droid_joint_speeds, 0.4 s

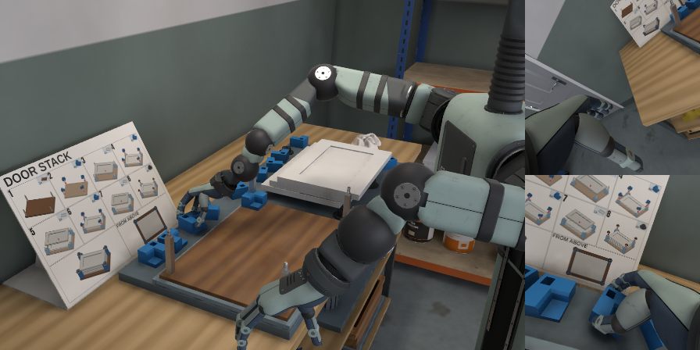R joints 102 30 40 78 27 23 15, 674 -257 52, 36 35 -86, 71 -71 1, 46, tips 13 10 104, 20 69 105, 6 69 105, -9 34 52. L joints 139 71 50 103 59 -1 -65, 512 380 218, 0 0 -100, -99 12 0, 81, tips 13 10 103, 18 -89 104, 3 -89 105, -11 -90 102. Torso joints 704. Base. Camera 592 954 716, -8 -91 -41, -100 7 3

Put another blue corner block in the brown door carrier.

[0.19, 0.04, 0.02, 0.12, 0.14, -0.05, 0.03, 0.61, 0.000, 0.000, 0.000, 0.000, 0.000, 0.000, 0.000, 0.000, 0.000, 0.000, 0.002, -0.008, 0.00, 0.00, 0.00, 0.00, 0.00, 0.00, 0.00, 0.00, 0.000, 0.000, 0.000, 0.000, 0.000, 0.000, 0.000, 0.000, 0.000, 0.000, 0.000, 0.000, 0.000, 0.000, 0.000, 0.000]
